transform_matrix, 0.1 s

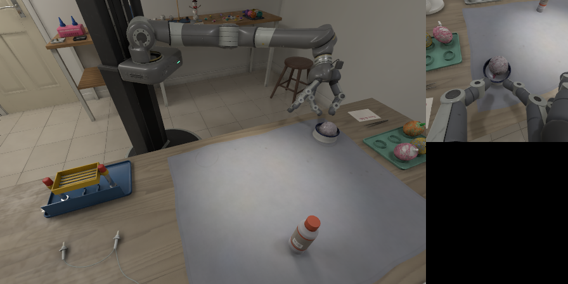R 864 -45 833, 24 -66 -71, -94 -34 0, 24, tips 0 -25 176, 30 125 157, 0 23 178, -30 122 159. Base. Camera 689 -788 1273, -27 68 -68, 94 34 -3
matrix: 0.241 -0.940 0.243 0.864 -0.666 -0.342 -0.663 -0.045 0.706 -0.002 -0.709 0.833; gripper: 0.024; thumb: 0.000 -0.025 0.176; index: 0.030 0.125 0.157; middle: 0.000 0.023 0.178; ring: -0.030 0.122 0.159
base: 0.000 0.000 0.000

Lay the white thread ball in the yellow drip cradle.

matrix: 0.241 -0.940 0.243 0.864 -0.667 -0.342 -0.662 -0.045 0.705 -0.002 -0.709 0.833; thumb: 0.000 -0.024 0.176; index: 0.030 0.124 0.157; middle: 0.000 0.022 0.178; ring: -0.030 0.125 0.156
